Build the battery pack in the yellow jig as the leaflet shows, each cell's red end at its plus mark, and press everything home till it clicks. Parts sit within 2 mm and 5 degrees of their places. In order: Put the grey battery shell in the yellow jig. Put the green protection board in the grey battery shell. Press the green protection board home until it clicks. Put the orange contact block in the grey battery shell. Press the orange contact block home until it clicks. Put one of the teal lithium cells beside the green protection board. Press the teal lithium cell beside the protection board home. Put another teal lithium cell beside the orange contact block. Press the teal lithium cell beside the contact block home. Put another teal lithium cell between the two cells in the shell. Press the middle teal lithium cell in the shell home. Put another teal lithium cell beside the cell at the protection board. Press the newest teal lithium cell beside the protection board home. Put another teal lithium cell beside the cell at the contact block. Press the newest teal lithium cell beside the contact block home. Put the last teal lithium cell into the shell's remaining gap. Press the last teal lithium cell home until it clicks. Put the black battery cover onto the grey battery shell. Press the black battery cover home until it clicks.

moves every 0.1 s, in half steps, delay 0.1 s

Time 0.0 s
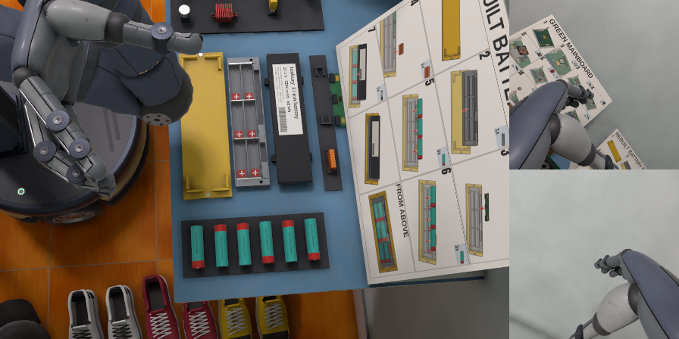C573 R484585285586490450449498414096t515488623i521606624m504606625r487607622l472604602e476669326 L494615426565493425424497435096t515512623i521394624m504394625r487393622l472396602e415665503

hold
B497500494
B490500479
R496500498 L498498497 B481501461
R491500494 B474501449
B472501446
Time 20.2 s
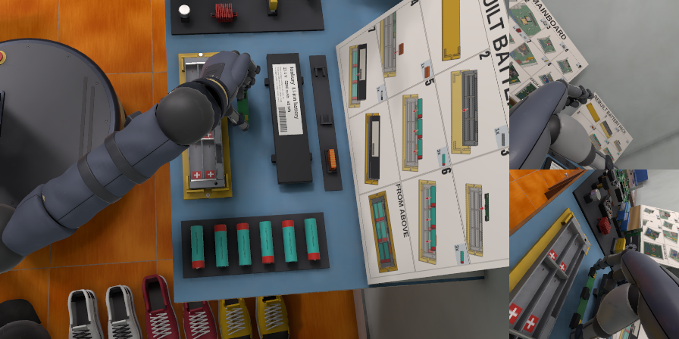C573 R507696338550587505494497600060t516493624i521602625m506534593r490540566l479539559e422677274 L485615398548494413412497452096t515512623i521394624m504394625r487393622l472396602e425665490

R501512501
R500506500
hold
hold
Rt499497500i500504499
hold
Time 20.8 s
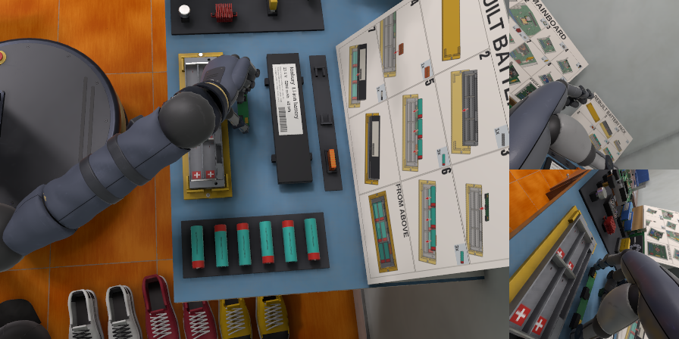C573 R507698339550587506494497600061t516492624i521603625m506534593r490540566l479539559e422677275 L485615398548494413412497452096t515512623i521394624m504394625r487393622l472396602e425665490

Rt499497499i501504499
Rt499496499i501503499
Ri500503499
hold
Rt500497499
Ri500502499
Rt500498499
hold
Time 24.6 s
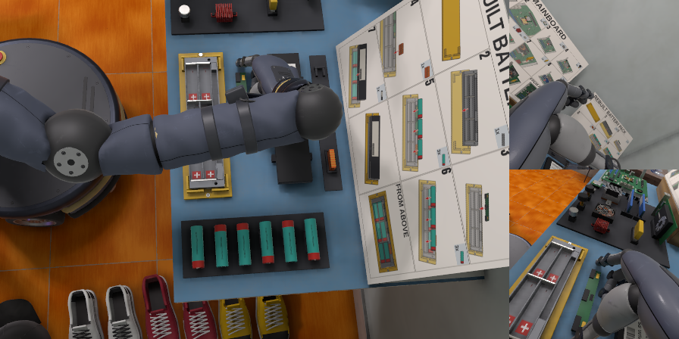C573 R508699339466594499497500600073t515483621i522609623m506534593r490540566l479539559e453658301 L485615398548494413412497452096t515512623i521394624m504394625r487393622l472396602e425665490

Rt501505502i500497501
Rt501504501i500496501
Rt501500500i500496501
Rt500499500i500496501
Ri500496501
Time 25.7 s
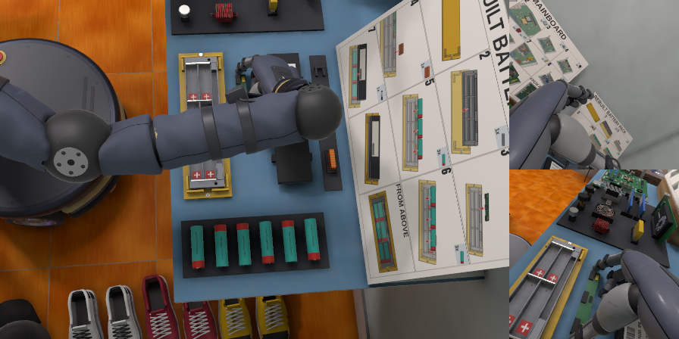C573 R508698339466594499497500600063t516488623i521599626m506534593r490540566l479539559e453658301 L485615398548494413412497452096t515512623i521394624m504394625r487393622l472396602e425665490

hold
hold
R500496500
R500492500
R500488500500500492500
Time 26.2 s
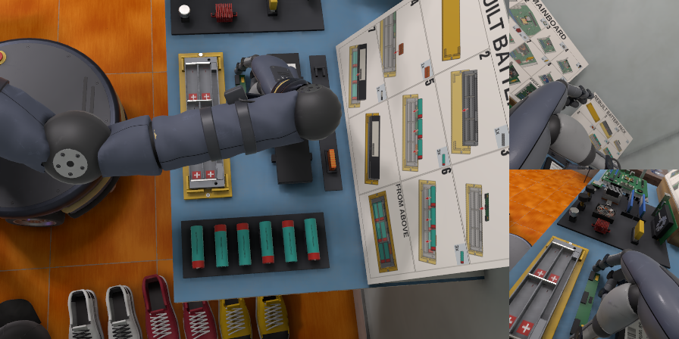C573 R508698339466594499497500600064t516486623i521598626m506534593r490540566l479539559e452658301 L485615398548494413412497452096t515512623i521394624m504394625r487393622l472396602e425665490

R497486500501500472500
R490488498504500453500
R487490498506498441500
R486494499506498432500
R486498499508500428500
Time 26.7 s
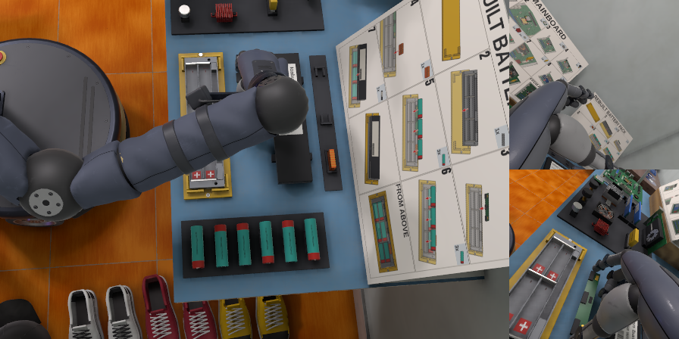C573 R508695339504600501496500600065t516486623i521598626m506534593r490540566l479539559e438669284 L485615398548494413412497452096t515512623i521394624m504394625r487393622l472396602e425665490

R486500499508500428500
R486502499508498428500
R487504501508498428500
R490506501509500432500
R492506500507500439500
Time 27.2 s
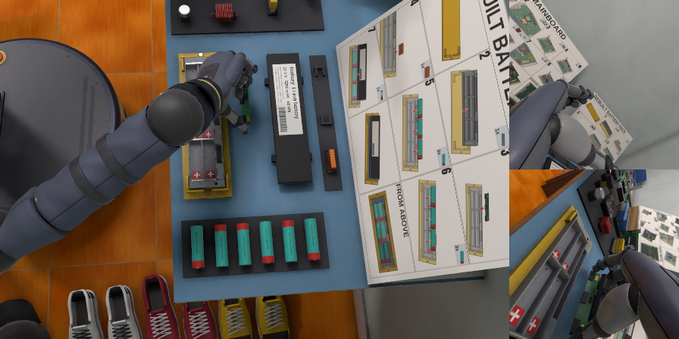C573 R507695339567574506494497600065t516486623i521598626m506534593r490540566l479539559e412681271 L485615398548494413412497452096t515512623i521394624m504394625r487393622l472396602e425665490

R494506500505500452500
R497506500503500465500
R499504501502500482500
hold
hold
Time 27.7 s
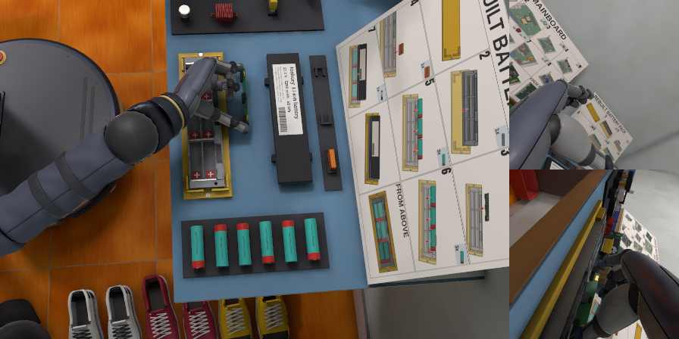C573 R506695339587548508493496600065t516486623i521598626m506534593r490540566l479539559e402685270 L485615398548494413412497452096t515512623i521394624m504394625r487393622l472396602e425665490

hold
R500506500499500499500
R500512500500502497500
R499514501
R499510501
R500506500
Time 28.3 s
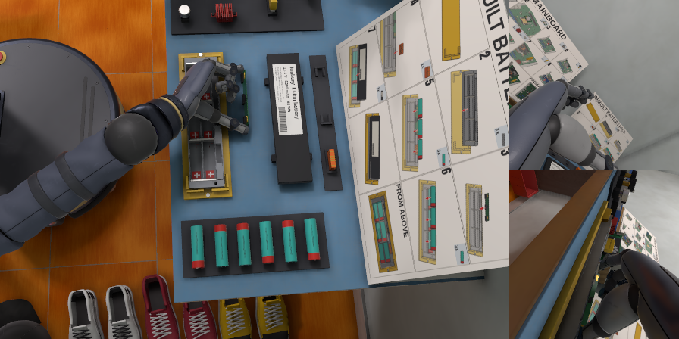C573 R506697339588547508494496600065t516486623i521598626m506534593r490540566l479539559e401686270 L485615398548494413412497452096t515512623i521394624m504394625r487393622l472396602e425665490

R500504500
hold
hold
hold
Rt499493497i500504499
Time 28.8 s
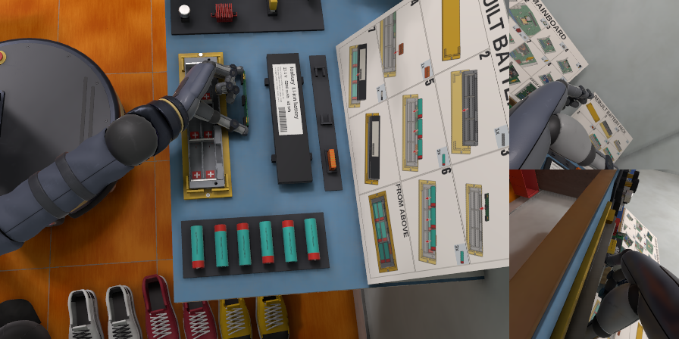C573 R506698339588547508494496600065t516486623i521598626m506534593r490540566l479539559e401686270 L485615398548493413412497452096t515512623i521394624m504394625r487393622l472396602e425665490

Rt498492497
Rt498492497
Rt499497499i500502500
hold
Ri500502500
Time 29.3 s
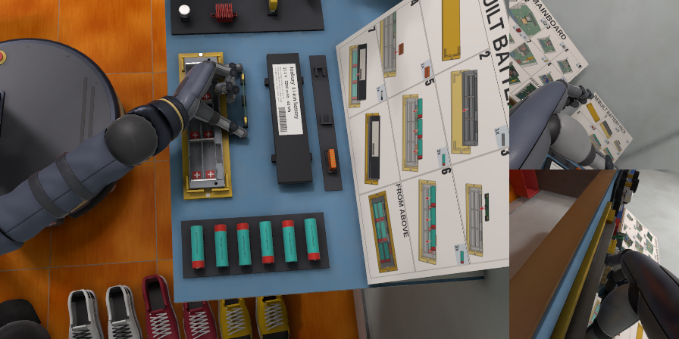C573 R506698339588547508494496600075t514479619i521603625m506534593r490540566l479539559e401686270 L485615398548493413412497452096t515512623i521394624m504394625r487393622l472396602e425665490

Ri500504499
hold
Ri500504498
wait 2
R497488500500498503500i500502499
R494472500498498510500i500502499
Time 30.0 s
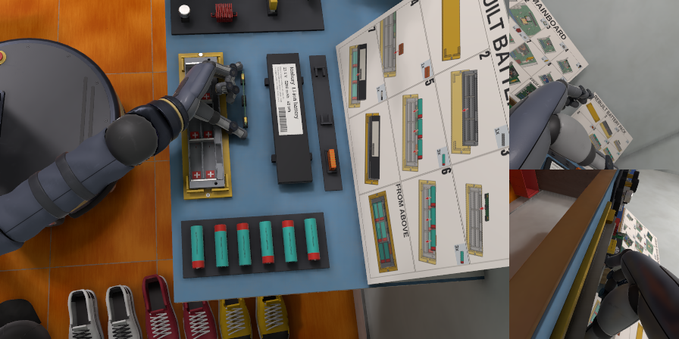C573 R506698339588547508493496600076t514479619i521605624m506534593r490540566l479539559e401685270 L485615398548494413412497452096t515512623i521394624m504394625r487393622l472396602e425665490

R497456500497498524500t500502501i500502499
R500450500497498535500t500503501i500502499
R501466499499500525500t500504502i500502500
hold
R500500500
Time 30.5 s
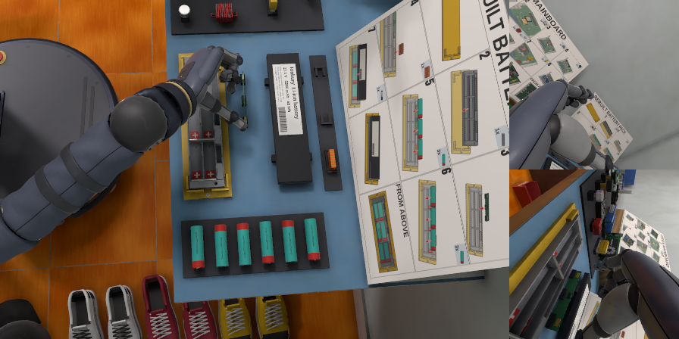C573 R505689339576564508493496600072t514482621i521603625m506534593r490540566l479539559e410680269 L486615398548493413413497452096t515512623i521394624m504394625r487393622l472396602e425665490

R500500500500500500500t500501501i500504499
hold
Rt500501500i501502499m500502504
Rt500501501i501500500m499514515
Rt501502501i502500500m499536528
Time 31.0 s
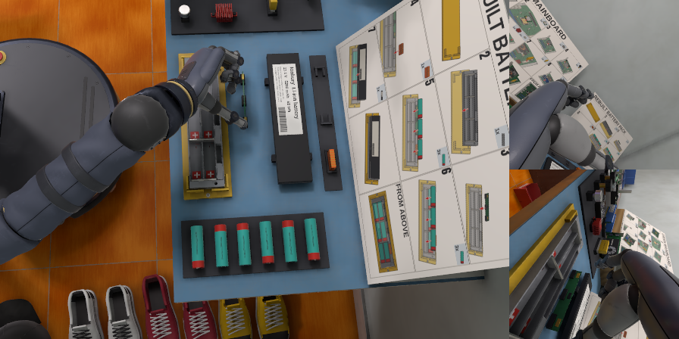C573 R505689339576564508493496600071t514484621i522605624m506535596r490540566l479539559e410680269 L485615398548493413412497452096t515512623i521394624m504394625r487393622l472396602e425665490

Rt501503501m500562527l500500501
Rt501503501m501549516
Rm502536504
Rm501516499
hold
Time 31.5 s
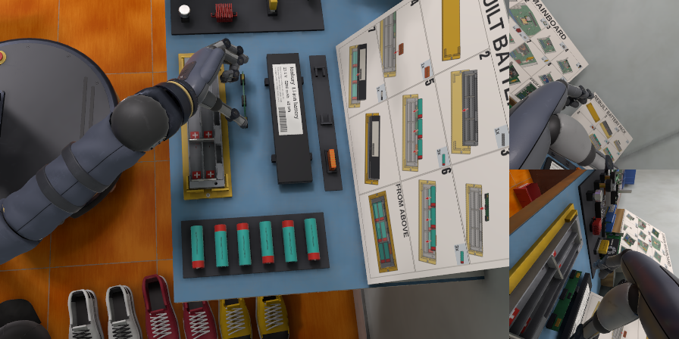C573 R505689339576564508493496600096t515488623i523604625m506601626r490540566l478539559e410680269 L485615398548494413412497452096t515512623i521394624m504394625r487393622l472396602e425665490

R500498500501502501500t500504501i501496500m500496499
R501496501511510509500t500512502i501488501m500488500
R503492500522520518500t500516501m500488500
R503492500530532527500t500514500m500488500
R506490500534540531500t500510500i500494499m500488500
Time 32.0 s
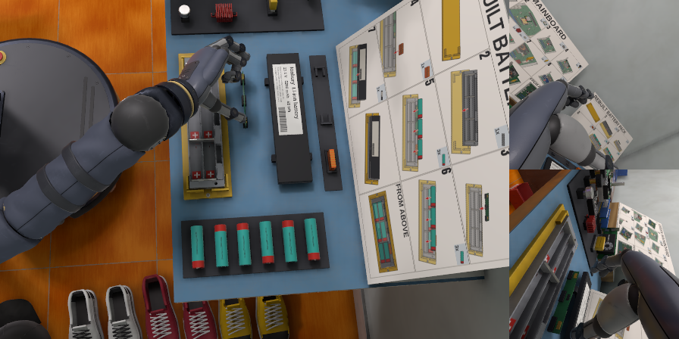C573 R506688339571570507505484599076t515501625i524592626m506594625r490540566l478539559e410682271 L485615398548494413412497452096t515512623i521394624m504394625r487393622l472396602e425665490

R506490500534546531500t500513500i500492499m500488500
R507492502532548533500t500514500i500491499m500488500
R507494502530550533500i500489500m500488500e508532550
R506496500527552532500t500510500i500488500m500489500
R506498500524554532500t500503500i500488500m500495500
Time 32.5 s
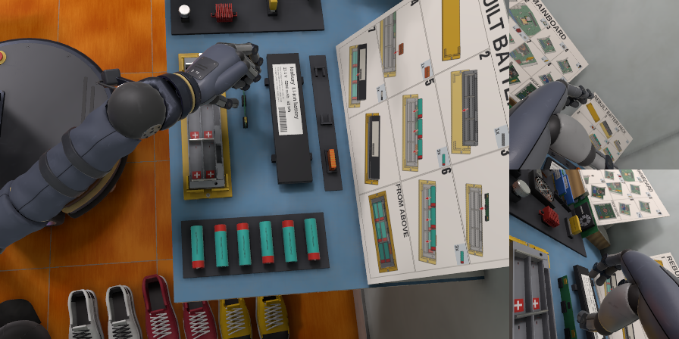C573 R507687339549587505554465576043t515519624i524579625m506575625r490540566l478539559e412690282 L485615398548494413412497452096t515512623i521394624m504394625r487393622l472396602e425665490

R507498502520556533500t500502500i500495500m500497500
R507498502515558532500
R507500502513558529500t500504499i500499499m500497499l500500499
R507504502509552527500t500502500i500498500m500499500l501500500
R506510500506546524500t500502500m500499500
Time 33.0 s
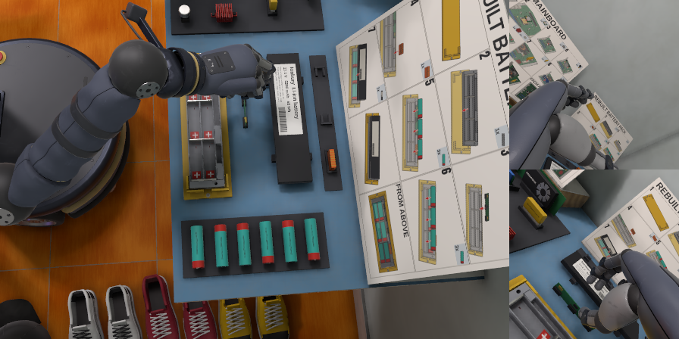C573 R507687339523597502593477530031t515523624i524571625m506569625r490540566l478539559e420693298 L485615398548494413413497452096t515512623i521394624m504394625r487393622l472396602e425665490

R506514500502534517500t500505499i499497500m500497499r500501498l500500498
R503516500499522511500t500501500i500499500m500499500r500501500l500499500
R500510500500510506500m500501500r500500501l500500501
hold
R500500500i500501500
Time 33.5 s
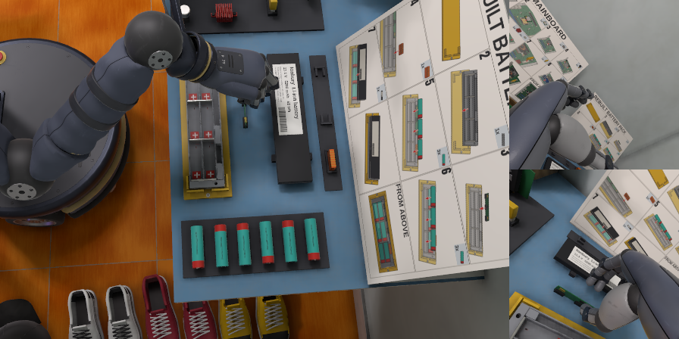C573 R508691339511599501599489507028t515525624i524569625m506569625r490540566l479539560e423693304 L485615398548493413412497452096t515512623i521394624m504394625r487393622l472396602e425665490

Rt500499500
R500502500t500503500i500496500m500496500
R500516500500504500500t500504500
R501528499500506500500i500495500m500496500
R501526499t500504500i500495500m500496500
R500518500t500503500i500495500m500496500
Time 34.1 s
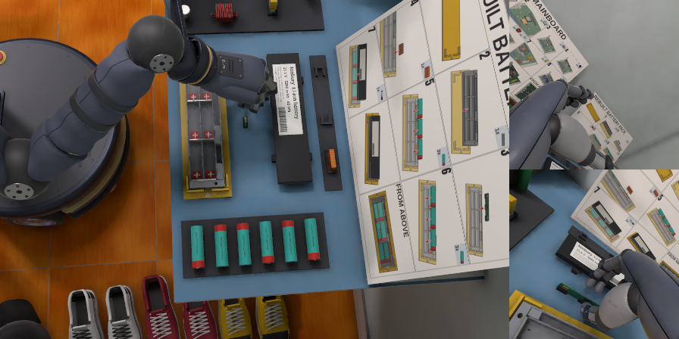C573 R508695339511599500599489504020t515529624i524564625m506564625r490540566l479539560e421695304 L485615398548494413412497452096t515512623i521394624m504394625r487393622l472396602e425665490

R499512499t500503500i500495500m500496500
Rt500503500i500495500m500496500
R500500500t499504500i500495500m500496500
Ri500495500m500496500
Rt500504500i500495500m500496500
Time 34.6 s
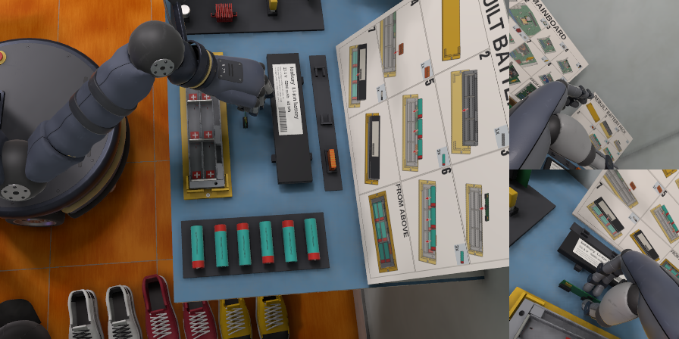C573 R508697338511599500599489504008t515534624i524556626m506558625r490540566l479539560e420695304 L485615398548494413412497452096t515512623i521394624m504394625r487393622l472396602e425665490

Rt500504500i500495500m500495500
Rt500504500i500496500m500495500
Rt500504500m500495500
Rt500504500
Rt500504499i499496499m500499499
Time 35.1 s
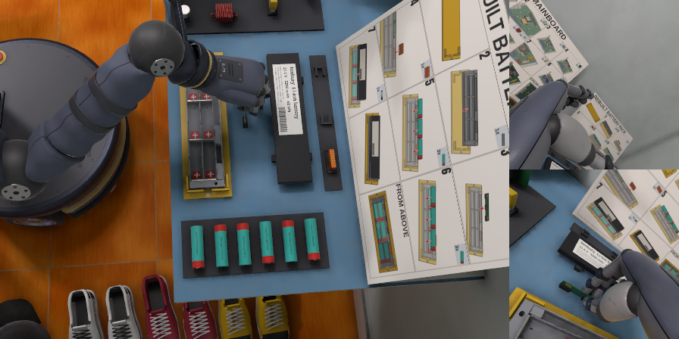C573 R508696339511599500599489504000t515538625i524552626m506552626r490540566l479539560e420695304 L485615398548493413412497452096t515512623i521394624m504394625r487393622l472396602e425665490

R500498500t501511496i498493497m500496497r500500498l500500498
R500492500t502517493i497490496m500493496r500500497
R500480500t502518493m499492496l501500497
R492456500t502518493i497491497m499491496r500500497
R479440500500498500500i497490496r500500497l501501497
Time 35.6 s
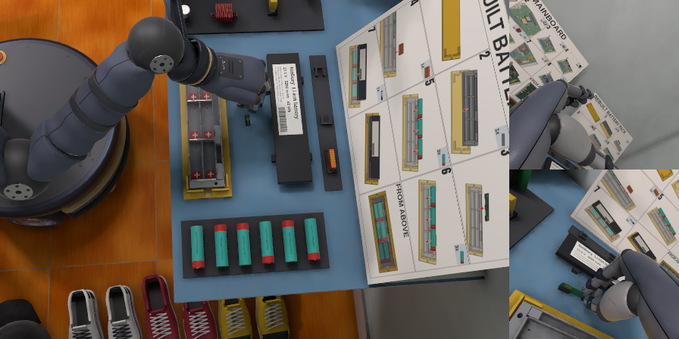C573 R507691338511599500599489504000t515540624i524550626m506552625r490540563l479539557e422694304 L485615398548494413412497452096t515512623i521394624m504394625r487393622l472396602e425665490

R455462501500494500500r500500497
R436496501500494500500r500500497l500500498
R449520500r500500497l500500498
R473530500499498501500
R490522501t503518493i497491496r500501498l500501498
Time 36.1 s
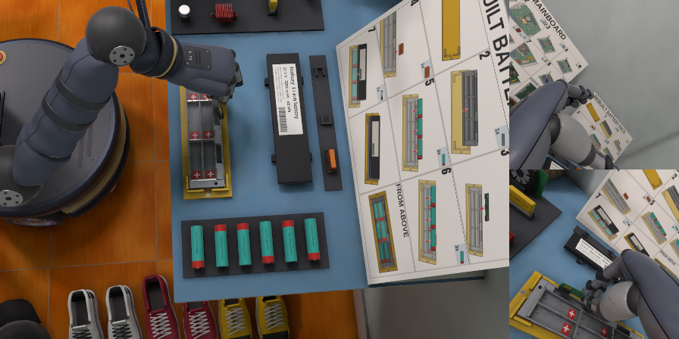C573 R496690339512599500599488508000t515540624i524550625m506552625r491540559l479540553e416697301 L485615398548493413412497452096t515512623i521394624m504394625r487393622l472396602e425665490

hold
R500500500
Rr499501499l500501499
R500500500501502501500
R501502499501510501500
R504502499501516501500m499491495r500501499l500500499
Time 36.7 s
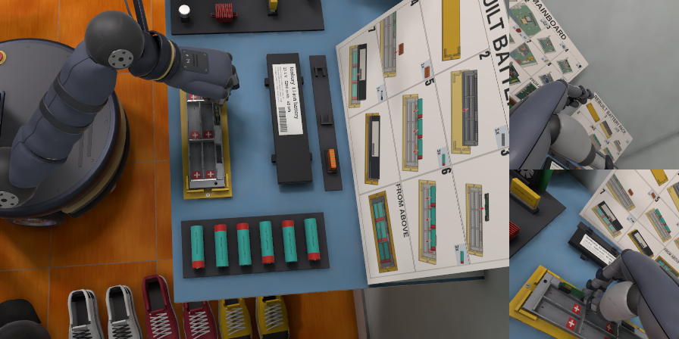C573 R495691339511599501599489506000t515540624i523550625m506552625r490541557l478542552e416697302 L485615398548494413412497452096t515512623i521394624m504394625r487393622l472396602e425665490

R503502500501512501500
R501504499
R503506497
R504510496
R501512499
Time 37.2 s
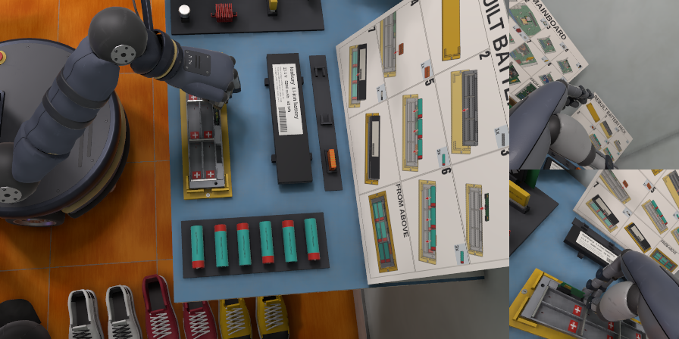C573 R496692338510599501599490500000t515540624i523550625m507551625r490542556l478542551e416698303 L485615398548494413412497452096t515512623i521394624m504394625r487393622l472396602e425665490

R499512501
R497510500
R497510500500500500500
hold
Ri498492497r500501500
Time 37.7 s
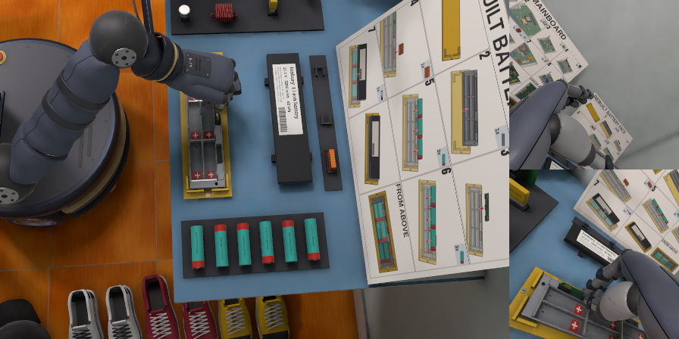C573 R496694338511599500599489499000t515540624i523550625m507552625r490542556l478542551e415698303 L485615398548493413412497452096t515512623i521394624m504394625r487393622l472396602e425665490

hold
hold
R499514501
R499520501
R497522500
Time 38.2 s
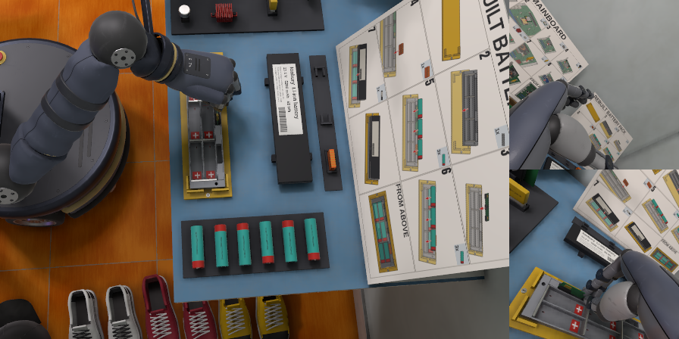C573 R496694338512599500599488499000t515540624i524550626m507552625r490543556l478542551e414698303 L485615398548493413412497452096t515512623i521394624m504394625r487393622l472396602e425665490

R497522500
R499522501
R499520501
R499512501t502517493i497490496m499492496
R500506500
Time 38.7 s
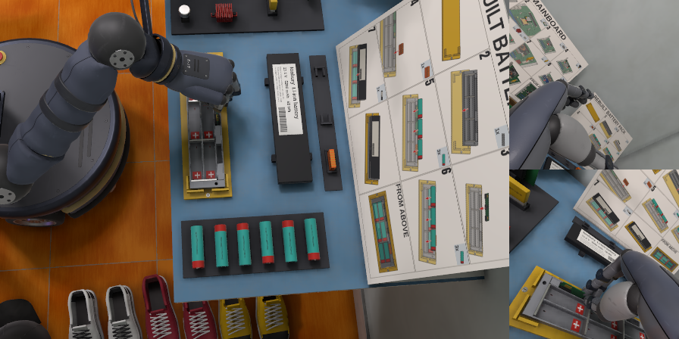C573 R496694338512599500599488499000t515540624i524550626m507552625r490543556l478542551e414698303 L485615398548493413412497452096t515512623i521394624m504394625r487393622l472396602e425665490

R499504501
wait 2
Rt502513495i499492497m499494497
Rt501504499i500497499m500498499
Rt500499500i500501500m500501500
Rt500498500i499502500m500502500
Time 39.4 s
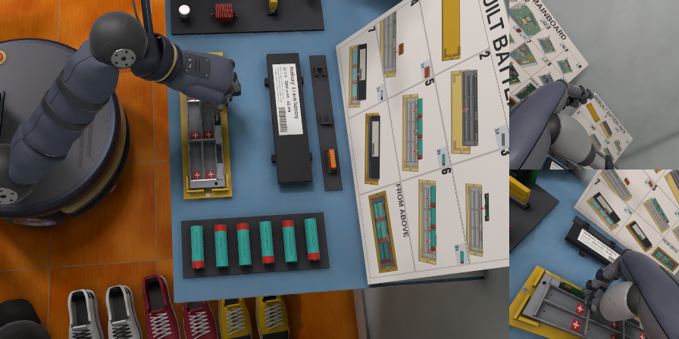C573 R496694338511599500599489499000t515539624i524551626m506552625r490543556l478542551e414698303 L485615398548493413412497452096t515512623i521394624m504394625r487393622l472396602e425665490

Rt500497500i500504500m500504500
R500504500t500496500i500505500m500505500
Rt500493500i500511500m500508501r500499502l500499504
Rt501492500i500508499m500509501r500498506l500499503
Rt501496501i500504500r500499504l501498506
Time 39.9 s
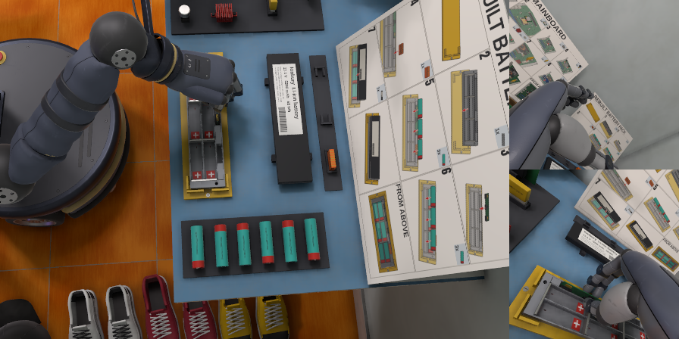C573 R496695338511599500599489499010t514533624i523559626m506559625r490542557l478541553e414698303 L485615398548493413412497452096t515512623i521394624m504394625r487393622l472396602e425665490

Rt500501500m500501500l500500503
R500498500t500503500r500500502l500500503
R500488500m500498500l500500502
R500480500r500500502
R500478497500492503500r500500502
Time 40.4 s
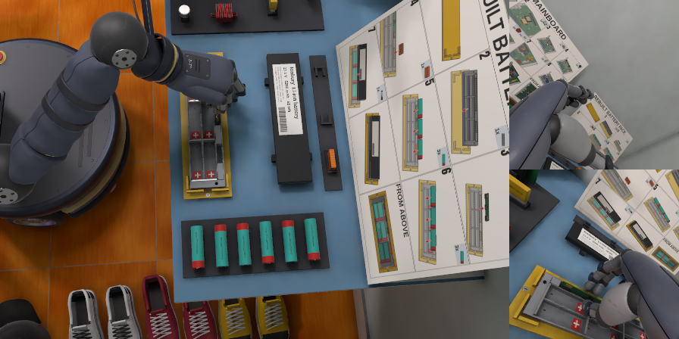C573 R496693338511599500599489499013t515533624i523561626m506561625r490541562l478540558e415698303 L485615398548493413412497452096t515512623i521394624m504394625r487393622l472396602e425665490

R502480496498484507500r500500502l501500501
R502488496500488506500r500500502
hold
R499498501r500499501l500499501
Rr500499501
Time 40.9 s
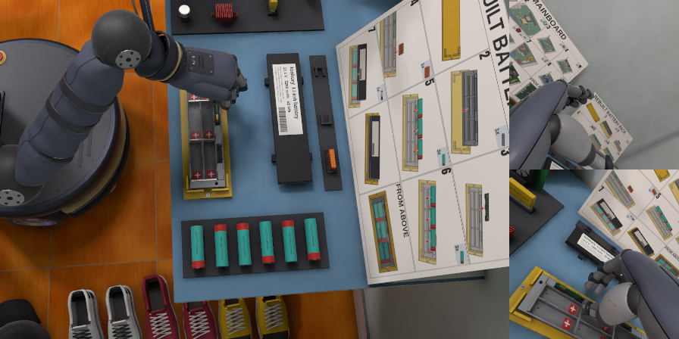C573 R496690338507600501599493507013t515533624i523561626m506561625r490541565l479540559e418696302 L485615398548494413412497452096t515512623i521394624m504394625r487393622l472396602e425665490

Rt500503500i500495499m500497500
Rt500504500i500494499m500496500
Rt500504500i500494500m500496500
Rt500504500i500496500m500496500
Rt500504500i500496500m500496500
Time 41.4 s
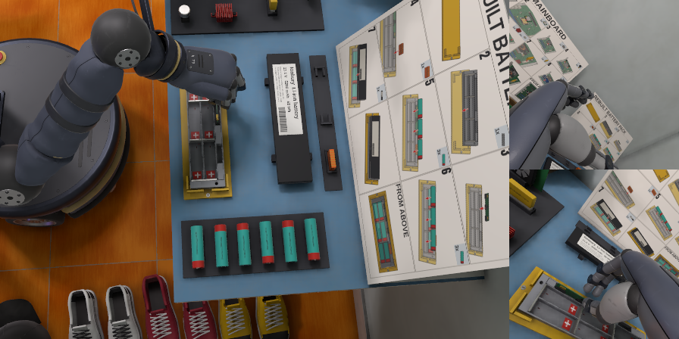C573 R496690338507600501599493507004t515537624i524555625m506557625r490540566l479539560e418696302 L485615398548494413412497452096t515512623i521394624m504394625r487393622l472396602e425665490

Rt500504500i500496500m500496500
Rt500504500m500495500
R500502500t500503499i500498499m500499499
Rt501514495i498493497m500494497r500500498l500501498
R500504500t503526488i496487494m499488493r500500497l501500497
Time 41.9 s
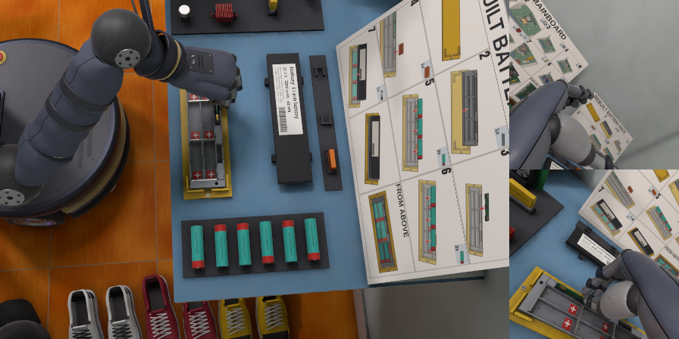C573 R496690338507600501599493507000t515541624i524551625m506552625r490540566l479539560e418696302 L485615398548493413412497452096t515512623i521394624m504394625r487393622l472396602e425665490

R500506500t502518492i497490496m499491496l501501497
R500508500t501508497i499495498m499496499r500500497l501501497
R500510500t501501500i501498500m499500501r500500497
R500514500r500500497l500500498
R500518500t500501499m499500500r500501498l500500498
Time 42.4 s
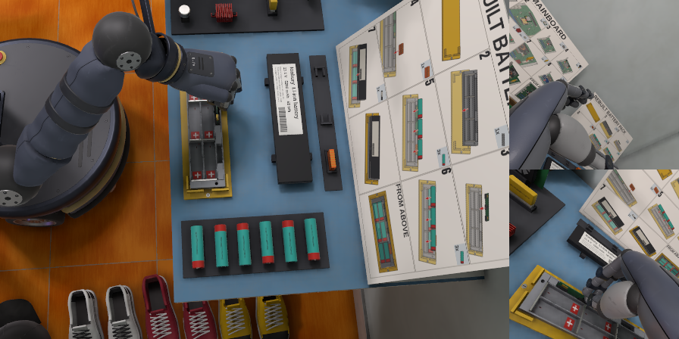C573 R496692338507600501599493507000t515543624i524551626m506551625r490540561l479540555e417697302 L485615398548494413412497452096t515512623i521394624m504394625r487393622l472396602e425665490

R497520500t501505498i499497499m499498499l500500499
R497520500i499496499r499501501l500500501
R499520499t501506498m500498499r499500502l500500502
R499518499i499495498m501497499
R500510500498500504500r500500502
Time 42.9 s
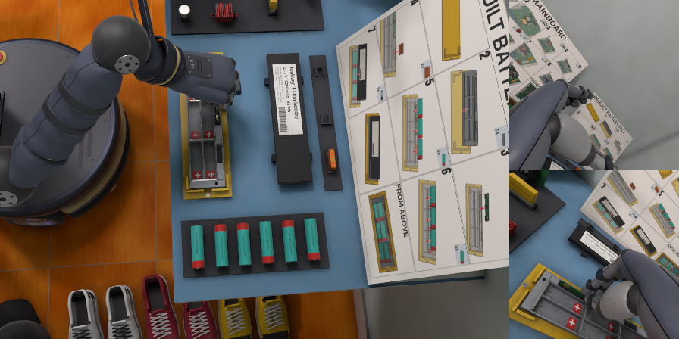C573 R496693338509600501599491507000t515543623i524551626m505551625r490541561l479540555e415697301 L485615398548493413412497452096t515512623i521394624m504394625r487393622l472396602e425665490

R500504500
R500502500
Rl501500501
hold
hold
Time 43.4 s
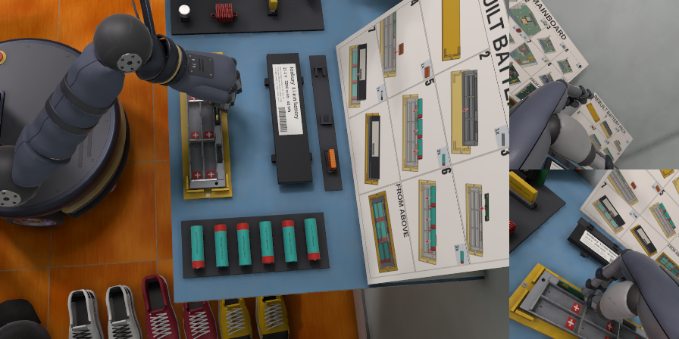C573 R496693338507600501599493507000t516543623i525551626m507551625r490541563l479540557e416697302 L485615398548493413412497452096t515512623i521394624m504394625r487393622l472396602e425665490

R499490501t500505499i498496499
R503478497t500499500i499502500m500503500r500500501
R529472484t500487501i500513501m501514501r500500502l500500501
R560474467t500479501i501519500m501516500r500499503l500499503
R590482450t500481501i500518500m499518500r500500502
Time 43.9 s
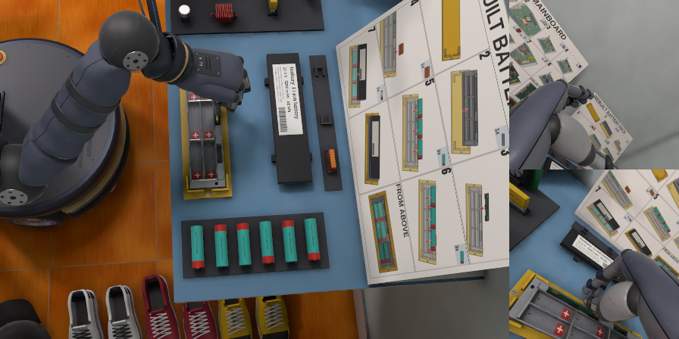C573 R503688334507600500600493507013t515533624i524560627m507562626r490541565l479540558e423693301 L485615398548493413412497452096t515512623i521394624m504394625r487393622l472396602e425665490

R610490440501500501500i500512499r500500501
R618496436m499506500
R616500437500500500500
R608504440
R595508446499500499500
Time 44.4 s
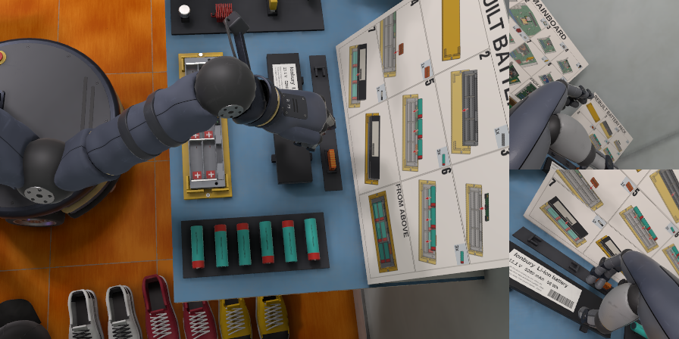C573 R533687317504600501600495507036t515522625i524572626m506572625r490541566l479539560e439678300 L485615398548494413413497452096t515512623i521394624m504394625r487393622l472396602e425665490

R570514461
R545516475
R522512488
hold
hold
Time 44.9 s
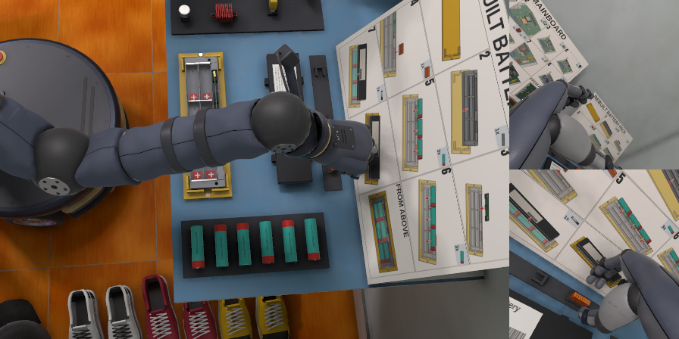C573 R544690311505600501600495508036t515521625i524572626m506573625r490541566l479539560e444672301 L485615398548493413412497452096t515512623i521394624m504394625r487393622l472396602e425665490

hold
R501516501t500507500i500495500m500496500
R503532500i500494500m500495500
R501532501500498500500t500507500i500494500m500495500
R501520501t500506500i500494500m500495500
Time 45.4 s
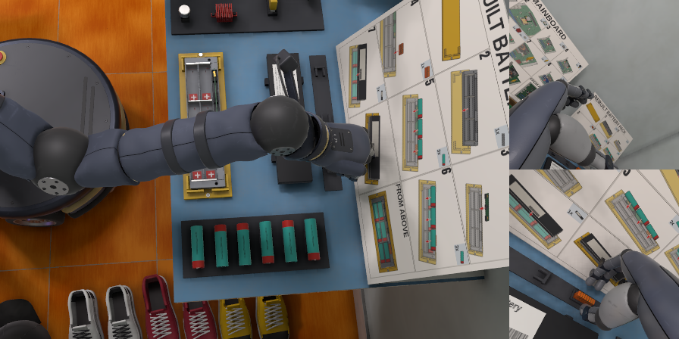C573 R545695311505600501600495508024t515528625i524566626m506568625r490541566l479539560e443673301 L485615398548494413412497452096t515512623i521394624m504394625r487393622l472396602e425665490

R500510500t500505500i500494500m500495500
Rt500505500i500494500m500495500
Rt500505500i499493500m500495500
Rt499505500i499493500m500495500
Rt499505500i500493500m500495500
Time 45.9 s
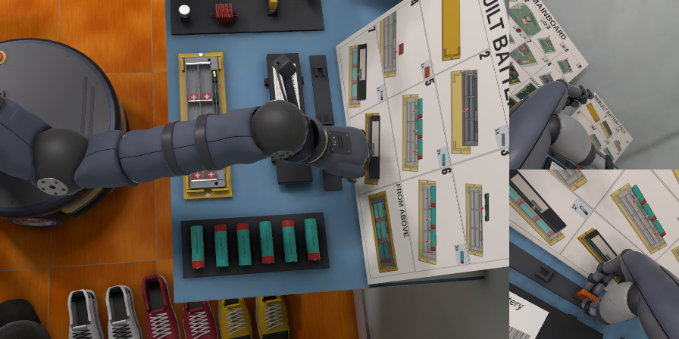C573 R545696311505600501600495508008t515535625i524557626m506560625r490541566l479539560e443674301 L485615398548494413412497452096t515512623i521394624m504394625r487393622l472396602e425665490

Ri500493499m500495500
Rt500501499i500498499m500495500
Rm500495500
Rm500495500
Rt501510497i499494498m500498498l500500499
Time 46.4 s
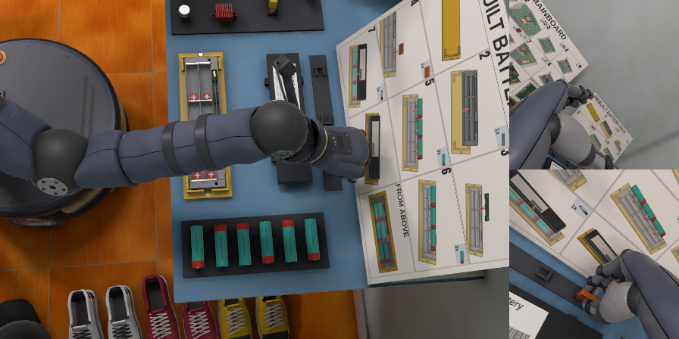C573 R545696311505600501600495508005t515534625i524555626m506554626r490541566l479539560e443674301 L485615398548494413412497452096t515512623i521394624m504394625r487393622l472396602e425665490

R499498501t501517495i498491497m500496497r500500497l500500497
R499492501t502522493i498489497m499494496l501500497
R497480500m499493496r500500497
R479460500t502519493i497489496m499492496r500500497l501501498
R453448502l501500498
